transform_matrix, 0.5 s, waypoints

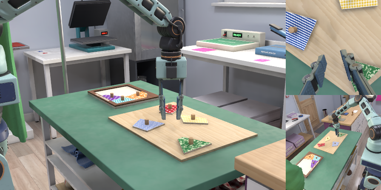R 540 -257 87, -1 1 -100, 82 -57 -1, 35. Base. Camera -133 -1168 477, 51 82 -28, 84 -54 -4
matrix: 0.571 0.821 -0.008 0.540 0.821 -0.571 0.011 -0.257 0.005 -0.013 -1.000 0.087; gripper: 0.035
base: 0.000 0.000 0.000

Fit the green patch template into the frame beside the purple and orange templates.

matrix: 0.200 0.980 -0.005 0.532 0.980 -0.200 0.007 -0.368 0.006 -0.006 -1.000 0.073
